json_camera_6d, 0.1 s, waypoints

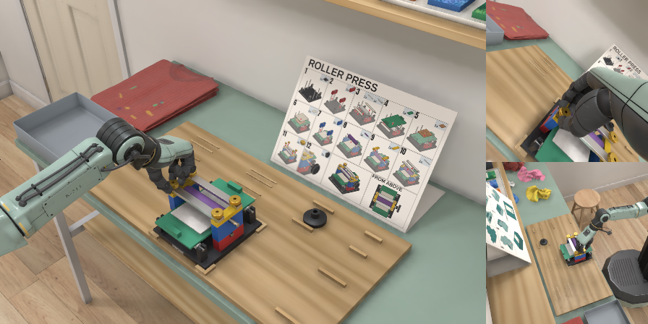R -160 46 1264, 9 72 69, 50 -63 60, 14, tips 19 40 148, 31 72 149, 8 73 149, -13 48 77. Base. Camera 965, -4 -78 -62
{"arm": {"position": [-0.160, 0.046, 1.264], "rotation": [-0.861, -0.293, 0.417, 0.502, -0.625, 0.597], "gripper": 0.014, "thumb": [0.019, 0.040, 0.148], "index": [0.031, 0.072, 0.149], "middle": [0.008, 0.073, 0.149], "ring": [-0.013, 0.048, 0.077]}, "base": [0.000, 0.000, 0.000]}

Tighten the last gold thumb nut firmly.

{"arm": {"position": [-0.160, 0.044, 1.265], "rotation": [-0.603, -0.480, 0.637, 0.789, -0.476, 0.388], "gripper": 0.001, "thumb": [0.023, 0.071, 0.135], "index": [0.028, 0.058, 0.144], "middle": [0.007, 0.056, 0.142], "ring": [-0.013, 0.049, 0.072]}, "base": [0.000, 0.000, 0.000]}
